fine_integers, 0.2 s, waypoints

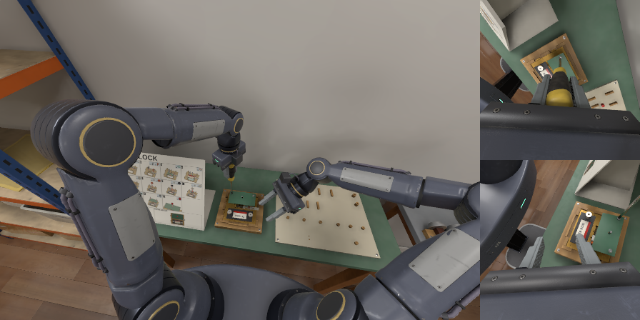R 346 -38 1016, -31 64 -70, 90 44 0, 52. L 449 104 1075, -1 0 -100, 83 -56 -1, 31. Base. Camera 50 11 1590, 66 10 -74, 14 -99 0
34583,-3833,101617,-12811,-20501,-5381,5222,44880,10361,107547,-27683,-14758,54,3053,0,0,0

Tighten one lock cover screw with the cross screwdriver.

34599,-3828,101629,-12812,-20500,-5376,5222,44886,10376,107142,-30402,-7684,59,0,48,44,10
